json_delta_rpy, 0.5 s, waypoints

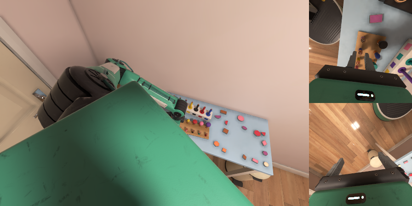R 408 -560 254, 0 0 -100, 0 100 0, 110. L 416 256 58, 0 1 -100, 80 61 0, 26. Base. Head 52 57. Camera 97 54 863, 33 43 -84, 79 -62 0

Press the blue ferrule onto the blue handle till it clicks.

{"right": {"position": {"x": 0.1, "y": 0.2, "z": 0.1}}, "left": {"position": {"x": 0.3, "y": 0.3, "z": -29.9}, "rotation": {"roll": -0.1, "pitch": 0.0, "yaw": 0.0}}}
